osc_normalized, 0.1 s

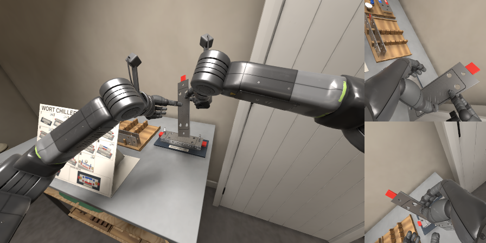R 666 -18 310, 64 61 -46, 49 -79 -37, 0, tips 15 41 123, 23 52 125, 7 53 124, -10 43 56, -22 42 51. L 639 50 285, 55 -76 -34, -66 -64 38, 84, tips 15 3 124, 21 -96 125, 4 -96 125, -13 -97 122, -28 -98 106. Base. Head 1 18. Camera 209 1 478, 85 1 -52, 1 -100 0

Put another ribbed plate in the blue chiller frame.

[0.000, 0.005, -0.001, 0.015, -0.005, -0.004, 1.00, 0.000, 0.000, 0.000, 0.000, 0.000, 0.000, 0.000, 0.000, 0.000, 0.000, 0.000, 0.000, 0.000, 0.000, 0.000, -0.002, -0.005, -0.006, 0.000, 0.000, 0.000, -0.73, 0.000, 0.000, 0.000, 0.000, 0.000, 0.000, 0.000, 0.000, 0.000, 0.000, 0.000, 0.000, 0.000, 0.000, 0.000, 0.000, 0.000, 0.000, 0.000, 0.000]
